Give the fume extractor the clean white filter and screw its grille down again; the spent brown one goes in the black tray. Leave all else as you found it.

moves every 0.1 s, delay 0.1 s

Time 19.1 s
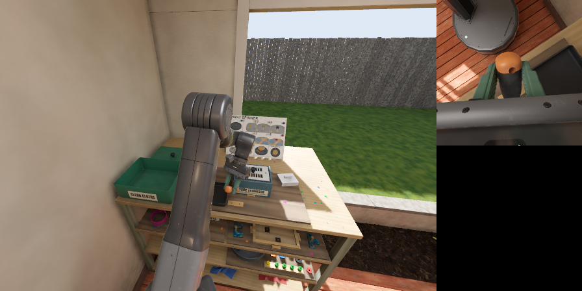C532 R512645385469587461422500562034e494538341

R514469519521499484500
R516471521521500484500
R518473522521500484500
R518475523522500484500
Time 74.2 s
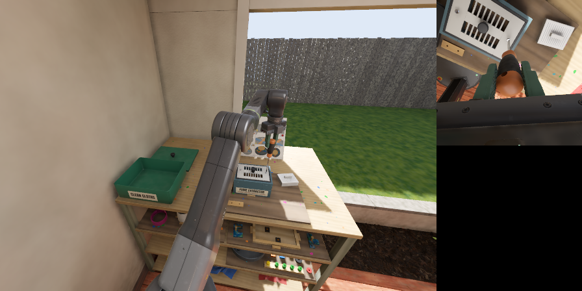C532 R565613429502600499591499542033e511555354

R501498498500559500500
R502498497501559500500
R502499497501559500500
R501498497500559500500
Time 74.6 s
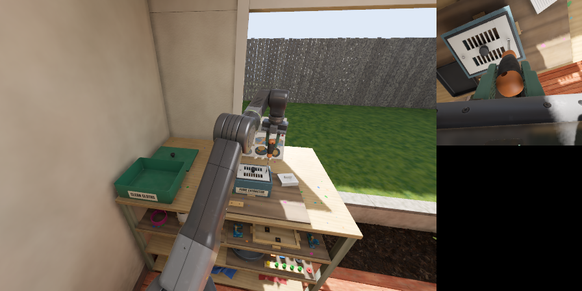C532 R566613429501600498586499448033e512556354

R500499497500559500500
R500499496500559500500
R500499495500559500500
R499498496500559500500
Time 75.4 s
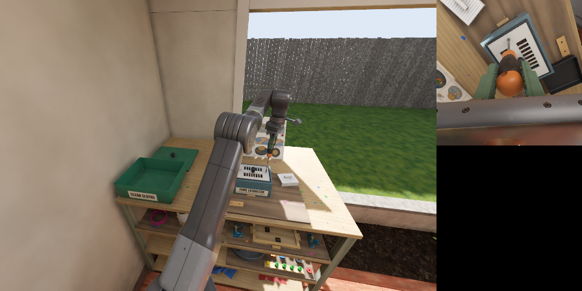C532 R566613427498600499436498423033e512555353

R500504499500478500500
R500502500500454499500
R500502501500443499500
R500502501500440500500
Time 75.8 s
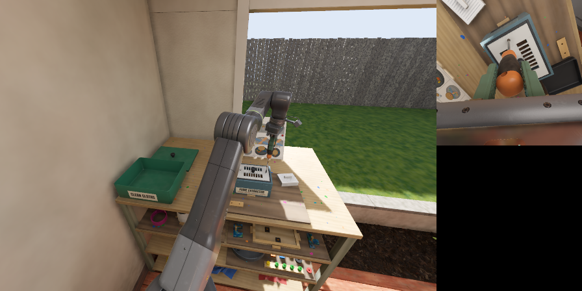C532 R567614428498600500445499416033e512555353

R500502501500440500500
R500502501500440500500
R499502501500440499500
R498502501500440499500
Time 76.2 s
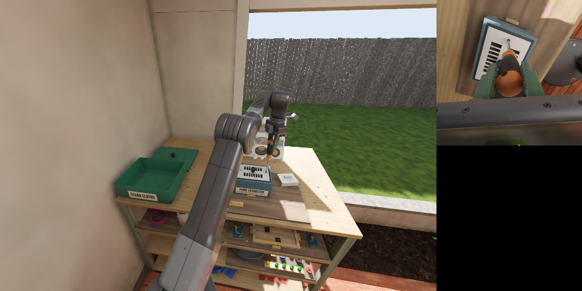C532 R567614429499600499538499408033e513557354

R498502500500440499500
R498502500500440500500
R498502500500440500500
R497502499500440499500
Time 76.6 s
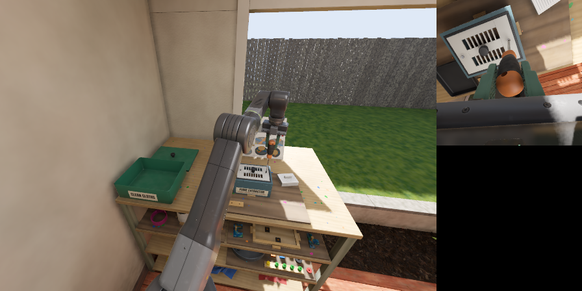C532 R566614429500600499595500470033e512556355

R497502499501440499500
R497502498500440499500
R497502498500440500500
R498502497500440500500
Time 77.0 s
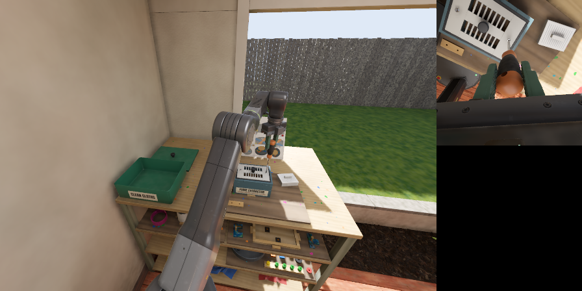C532 R565614429501600500584499554033e511555354

R498502497500440500500
R498502497500440500500
R499502497500440500500
R499502496500440500500
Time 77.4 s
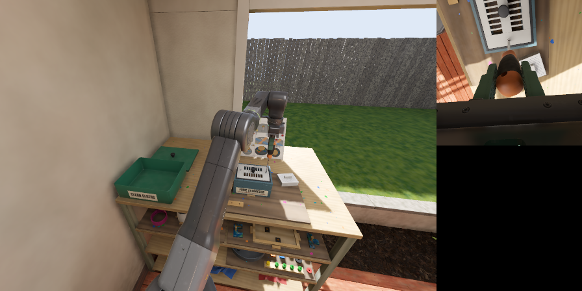C532 R565614428501600501524499597033e510553352

R500502496500440500500
R500502497500444500500
R500502498500464500500
R499502498500486500500
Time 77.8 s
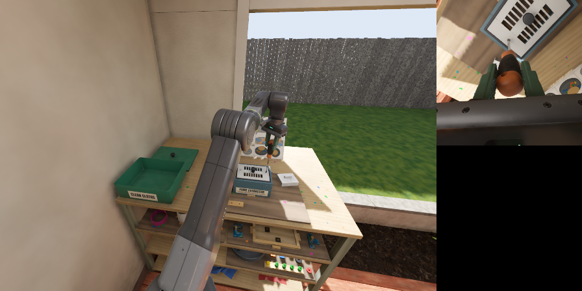C532 R565614428500600502442499581033e511552351

hold
R499502499500499500500
R499501499
R499498499
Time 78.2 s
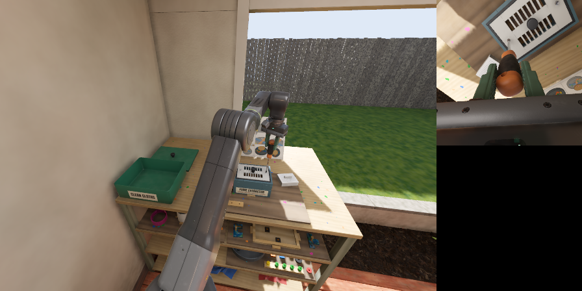C532 R565614427500600502426499567033e511552351

R499495499500503500500
R498494499500523500500
R498496500500546500500
R499498501500557500500
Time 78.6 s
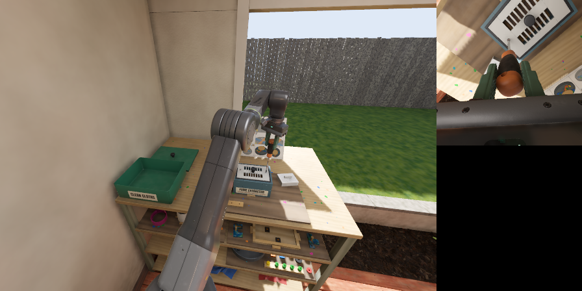C532 R565613427500600501443499582033e510552351

R499499501500559500500
R499499501500559499500
R500499500500558499500
R500499500500558500500
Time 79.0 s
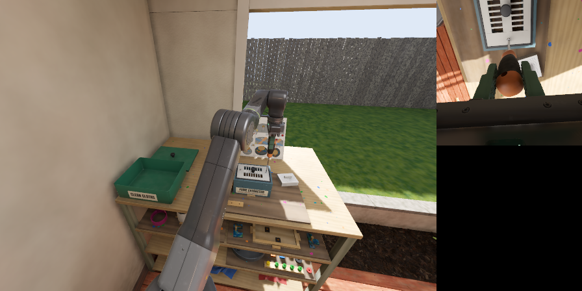C532 R565613428502600501526499597033e510553352

R501499500500559500500
R501498500500559500500
R502498500500559500500
R502499499500559500500
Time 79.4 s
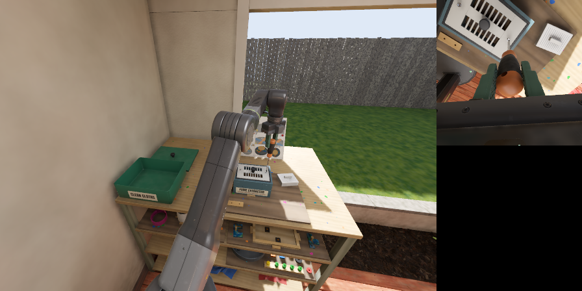C532 R565613429502600499591499543033e510555353

R502499498500559500500
R501499498500559500500
R501498498500559500500
R501499497500559500500
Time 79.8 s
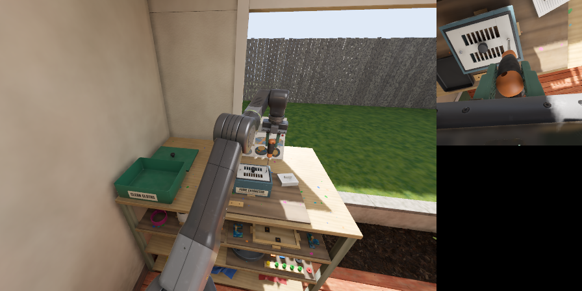C532 R566613429500600498595499468033e512557355

R501499496500559500500
R501499496501559500500
R501498496500559499500
R500498496500559500500
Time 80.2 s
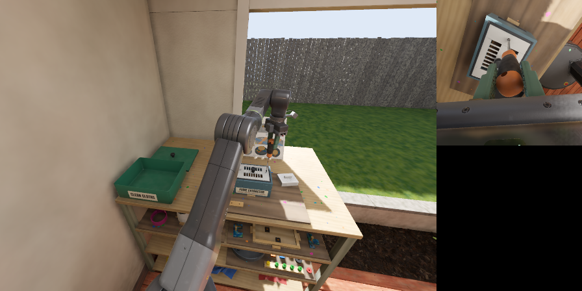C532 R567613428499600499526499403033e512556354

R499499497500559500500
R498499496500559500500
R498499496500555500500
R499502497500534500500
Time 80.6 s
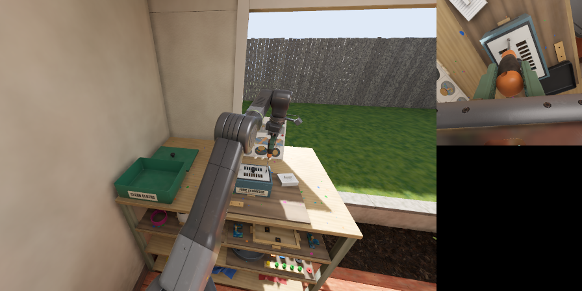C532 R567613427498600499443498418033e512555353

R500506498500509499500
R500505499500478499500
R500502500500454500500
R501502501500443500500
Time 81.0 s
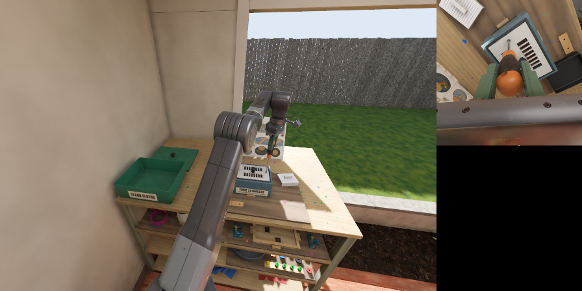C532 R567614427499600500445499416033e512554353

R500502501500440500500
R499502501500440500500
R499502501500440500500
R498502501500440500500
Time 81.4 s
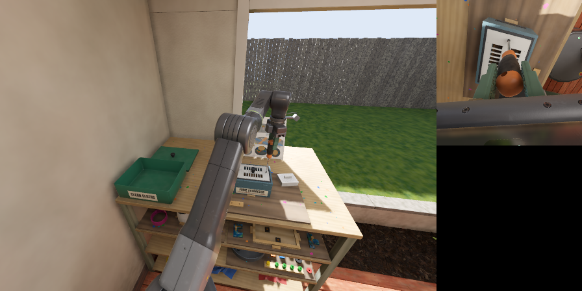C532 R567614428499600499528499404033e513556354

R498502501500440500500
R497502500500440500500
R497502500500440500500
R497502499500440499500
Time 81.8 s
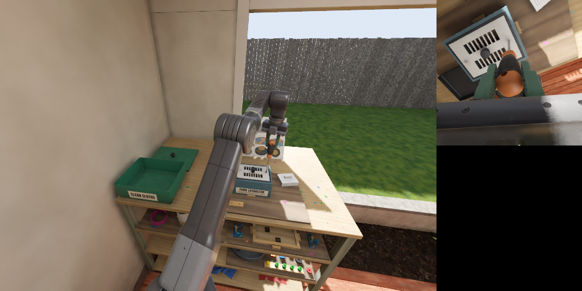C532 R566614429500600499592499460033e512556355

R497502499500440499500
R497502498500440500500
R498502498500440500500
R498502498500440499500
